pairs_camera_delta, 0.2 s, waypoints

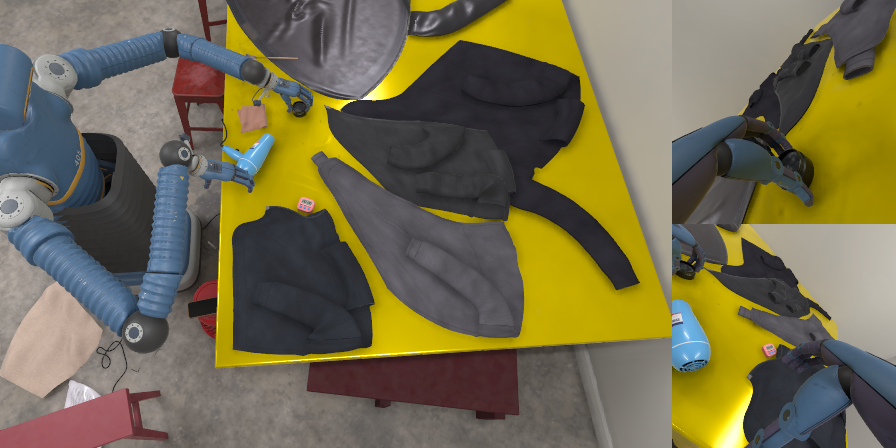R -348 -126 1500, 0 39 92, 100 -6 3, 116, tips 15 -27 139, 23 111 142, 6 111 142, -11 111 137. L -153 -456 1839, 23 39 89, -97 5 23, 60, tips 15 -5 144, 23 -79 142, 6 -81 142, -10 -76 138. Camera 2292, 0 -39 -92

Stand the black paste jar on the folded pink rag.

R: position x=+0 y=+0 z=+0 rotation rx=+0.0 ry=+0.1 rz=+0.0 | L: position x=-1 y=-3 z=-8 grip=-15 thumb thumb_x=+0 thumb_y=-9 thumb_z=+1 index index_x=+0 index_y=+7 index_z=-1 middle middle_x=+0 middle_y=+5 middle_z=-1 ring ring_x=+0 ring_y=+2 ring_z=-1
